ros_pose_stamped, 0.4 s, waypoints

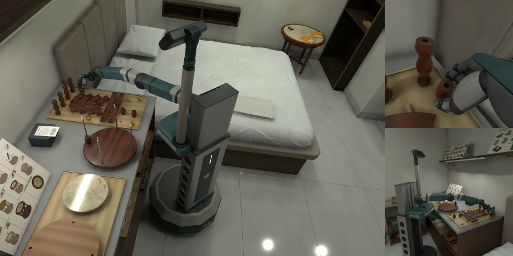R 825 361 818, 7 47 -88, 99 -16 0, 29, tips 15 24 124, 24 67 126, 6 68 125. Base. Camera -781 835 2048, 49 -51 -71, -63 -77 11
pose: {position: {x: 0.8245, y: 0.3608, z: 0.8184}, orientation: {x: -0.738, y: -0.629, z: -0.184, w: 0.158}}
gripper: {position: 0.0290}
thumb: {thumb_x: 0.0155, thumb_y: 0.0238, thumb_z: 0.1244}
index: {index_x: 0.0238, index_y: 0.0673, index_z: 0.1257}
middle: {middle_x: 0.0062, middle_y: 0.0683, middle_z: 0.1251}
base: {forward: 0.0000, left: 0.0000, turn_left: 0.000}

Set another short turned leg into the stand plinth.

pose: {position: {x: 0.8244, y: 0.3607, z: 0.9164}, orientation: {x: -0.740, y: -0.628, z: -0.184, w: 0.157}}
gripper: {position: 0.0139}
thumb: {thumb_x: 0.0164, thumb_y: 0.0357, thumb_z: 0.1215}
index: {index_x: 0.0228, index_y: 0.0602, index_z: 0.1235}
middle: {middle_x: 0.0062, middle_y: 0.0626, middle_z: 0.1232}
base: {forward: 0.0003, left: 0.0000, turn_left: 0.000}
